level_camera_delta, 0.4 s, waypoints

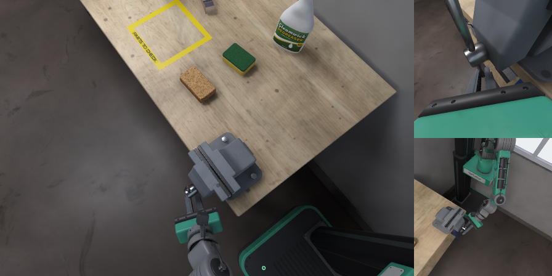R -51 723 54, -20 67 71, 96 -1 28, 12. Camera 1590, -1 96 30, 100 1 0

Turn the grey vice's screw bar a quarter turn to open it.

R499500501500500501518
